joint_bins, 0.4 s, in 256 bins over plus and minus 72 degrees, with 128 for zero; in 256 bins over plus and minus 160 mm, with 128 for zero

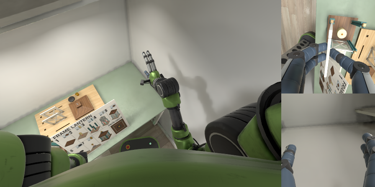R joints -15 -14 140 0 -80 0, 529 -100 445, 96 25 -7, 7 2 100, 126, tips 0 -75 146, 12 74 147, -12 74 147. L joints 99 4 126 37 -112 128, 74 595 326, -6 -3 -100, 88 47 -7, 1, tips 0 9 145, 12 -8 146, -12 -9 146. Torso joints 793. Base. Head -8 64. Camera 92 -7 977, 43 -6 -90, -14 -99 0

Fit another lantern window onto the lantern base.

128 128 128 128 128 128 255 128 128 128 128 128 128 128 128 128 128 125 125 126 133 125 0 128 128 128 128 128 128 128 128 128 128 128 128 128 128 128
